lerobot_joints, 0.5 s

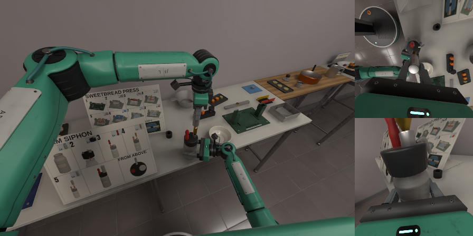R joints 5 12 -6 93 -89 67 -80, 555 -98 69, 30 94 -14, 95 -30 0, 69. L joints 102 0 -97 81 -78 85 161, 551 -132 312, 0 0 -100, 99 -16 0, 28. Torso joints 770. Base. Camera 137 -9 705, 71 -7 -70, -10 -100 0
{"right_j1.pos": 4.7, "right_j2.pos": 12.0, "right_j3.pos": -6.1, "right_j4.pos": 92.7, "right_j5.pos": -89.2, "right_j6.pos": 67.2, "right_j7.pos": -80.2, "right_grip.pos": 62, "left_j1.pos": 101.7, "left_j2.pos": -0.1, "left_j3.pos": -96.7, "left_j4.pos": 81.1, "left_j5.pos": -77.8, "left_j6.pos": 85.2, "left_j7.pos": 160.8, "left_grip.pos": 26, "t1.pos": 770.0, "forward.pos": 0.0, "left.pos": 0.0, "turn_left.pos": 0.0}

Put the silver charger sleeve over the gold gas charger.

{"right_j1.pos": 4.8, "right_j2.pos": 12.0, "right_j3.pos": -6.1, "right_j4.pos": 92.6, "right_j5.pos": -89.3, "right_j6.pos": 67.2, "right_j7.pos": -80.2, "right_grip.pos": 52, "left_j1.pos": 100.8, "left_j2.pos": -0.2, "left_j3.pos": -97.5, "left_j4.pos": 81.2, "left_j5.pos": -78.6, "left_j6.pos": 84.3, "left_j7.pos": 160.9, "left_grip.pos": 16, "t1.pos": 769.9, "forward.pos": 0.0, "left.pos": -0.2, "turn_left.pos": 0.0}
